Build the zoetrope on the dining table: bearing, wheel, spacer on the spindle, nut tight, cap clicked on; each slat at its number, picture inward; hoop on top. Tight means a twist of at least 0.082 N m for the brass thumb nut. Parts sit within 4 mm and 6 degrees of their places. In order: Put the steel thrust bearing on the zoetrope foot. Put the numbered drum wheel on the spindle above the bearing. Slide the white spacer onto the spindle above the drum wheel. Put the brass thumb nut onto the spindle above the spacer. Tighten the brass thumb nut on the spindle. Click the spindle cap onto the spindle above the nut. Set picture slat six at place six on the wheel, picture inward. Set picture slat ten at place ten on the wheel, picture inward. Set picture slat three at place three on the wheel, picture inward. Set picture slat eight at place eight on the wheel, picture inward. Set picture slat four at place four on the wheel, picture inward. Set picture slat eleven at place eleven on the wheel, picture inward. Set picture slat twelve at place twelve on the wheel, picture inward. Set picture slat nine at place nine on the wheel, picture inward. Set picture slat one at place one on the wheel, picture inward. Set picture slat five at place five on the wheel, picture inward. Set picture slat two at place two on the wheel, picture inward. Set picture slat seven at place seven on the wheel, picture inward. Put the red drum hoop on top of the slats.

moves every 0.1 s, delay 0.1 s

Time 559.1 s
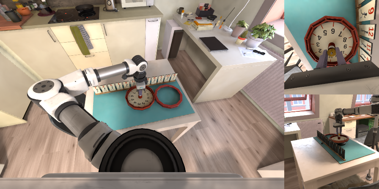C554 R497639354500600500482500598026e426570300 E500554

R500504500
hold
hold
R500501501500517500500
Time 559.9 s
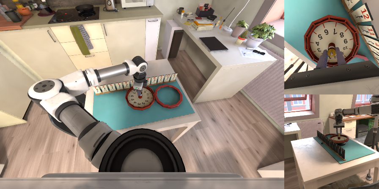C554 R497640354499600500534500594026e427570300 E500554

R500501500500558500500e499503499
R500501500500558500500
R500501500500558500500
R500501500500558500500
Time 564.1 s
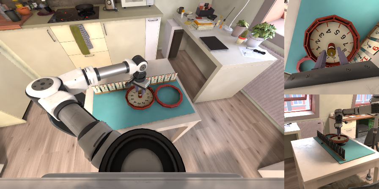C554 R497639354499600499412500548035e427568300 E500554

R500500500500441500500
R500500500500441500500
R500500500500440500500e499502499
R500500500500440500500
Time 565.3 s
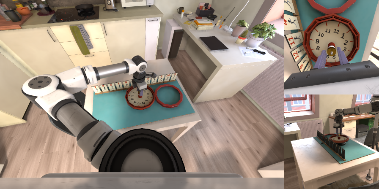C554 R497639354500600500550500413035e427565300 E500554

R500500500500440500500e500501500
R500500500500440500500
R500500500499440500500
R500500500499441500500
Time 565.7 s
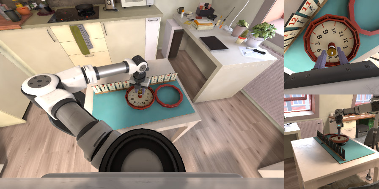C554 R497639354500600501599500483035e427564300 E500554

R500500500500441500500
R500499500500440500500
R500499500500440500500
R500500500500441500500
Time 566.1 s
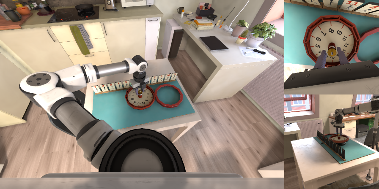C554 R497639354500600500576500564035e427562300 E500554

R500500500500441500500e500499500
R500500500500443500500
R500500500500448500500
R500500500500460500465
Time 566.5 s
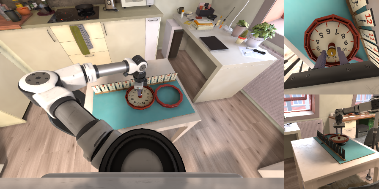C554 R497639354500600500501500600035e428561300 E500554

R500500500500479500500
hold
hold
hold
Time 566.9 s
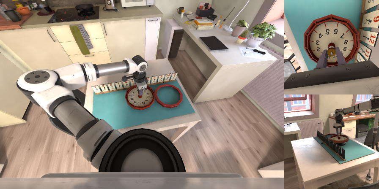C554 R497639354500600500465500594027e428560300 E500554

hold
R500500500500507500500
R500500500500523500500
R500500500500539500500
R500500500500551500500
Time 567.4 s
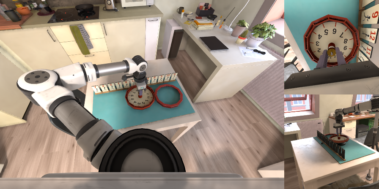C554 R497639354500600500479500598026e428560300 E500554

R500500500500557500500
R500500500500559500500e499507500
R500500500500560500500
R500500499500560500500
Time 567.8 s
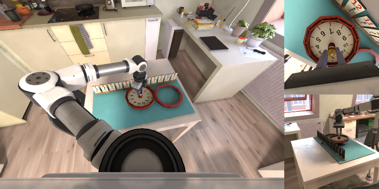C554 R497639354500600500555500583026e428562300 E500554

R500500499500559500500
R500500499500559500500
R499500499500560500500
R499500499500560500500
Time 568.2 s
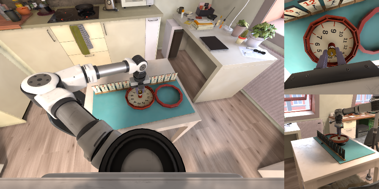C554 R497639354500600500599500511026e427563300 E500554

R499500499500560500500
R499500499500560500500
R499500499500559499500e498505498
R499500499500559499500
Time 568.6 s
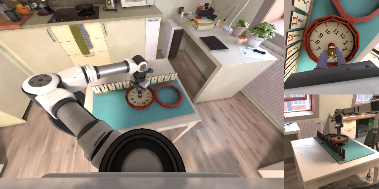C554 R497639354500600500572500431026e427564300 E500554

R498500499500560500500
R498500499500560500500
R498500500500559500500
R498500500500559500500
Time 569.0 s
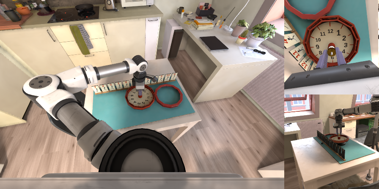C554 R497639354500600500493500400026e427565300 E500554

R498500500500560500500e499504499
R498500500500560500500
R498500500500559500500
R498500501500559500500
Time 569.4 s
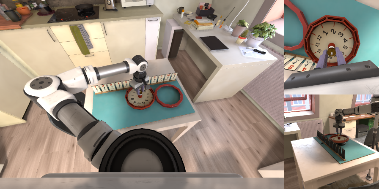C554 R497639353500600500419500441026e427566300 E500554

R499500501500559500500
R499500501500560500500
R499500501500557499500
R499500501500551499500
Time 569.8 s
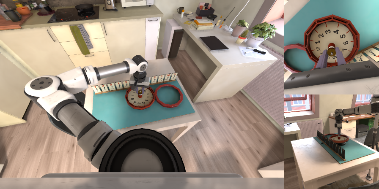C554 R497639354499600500403499524026e427567300 E500554

R499500501500540500500
R500500501500521499500
hold
hold
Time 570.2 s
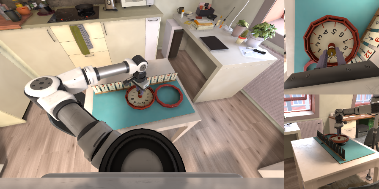C554 R497639354500600500431500572026e427567300 E500554

R500500500500500500510
R500500500500500500509
hold
hold
hold
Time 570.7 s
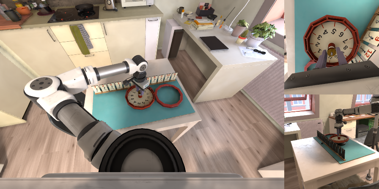C554 R497639354499600500431500573035e427567300 E500554

hold
R500500500500499500500
R500500500500486500500
R500500500500468500500e500502500
R500500500500453500500
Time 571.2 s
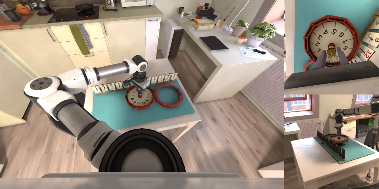C554 R497639354500600500426500567035e427567300 E500554

R500500500500445500500
R500500500500442500500
R500500500500441500500
R500500501500440500500e498501499
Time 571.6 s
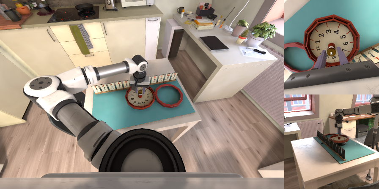C554 R497638354500600500400500498035e427566300 E500554

R500500500500440500500
R500500500500440500500
R500501500500441500500
R500500500500441500500
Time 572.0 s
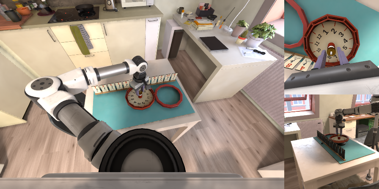C554 R497640354500600500438500422035e427567300 E500554

R500500500500440500500
R500500500500440500500
R500500500500441500500
R500500500500441500500
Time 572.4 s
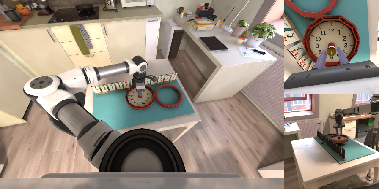C554 R497640354500600500520500402035e427566300 E500554

R500500500500440500500e499501499
R500500500500440500500
R500500500500441500500
R500500500500441500500
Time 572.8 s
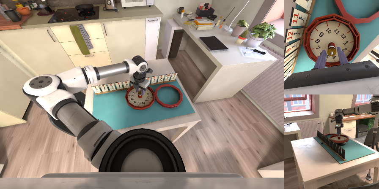C554 R497639354500600500588500452035e427565300 E500554

R500500500500440500500
R500500500500440500500
R500500500500441500500
R500500500500441500500
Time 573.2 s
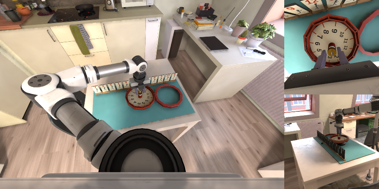C554 R497639354500600500593500536035e427564300 E500554

R500500500500440500500
R500500500500440500500e500500500
R500500500500441500500
R500500500500446500500
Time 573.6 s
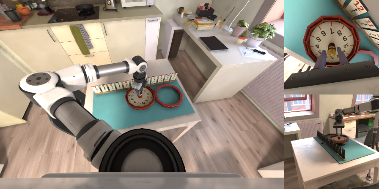C554 R497639354500600500532500595035e427562300 E500554

R500500500499453500465
R500500500499470500500
R500500500500487500500
hold
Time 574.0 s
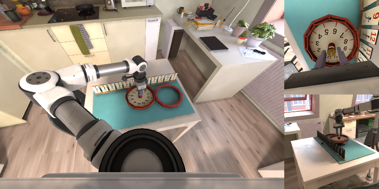C554 R497639354500600500468500595035e428561300 E500554

hold
hold
R499500500500502500500
R499500500500515500500
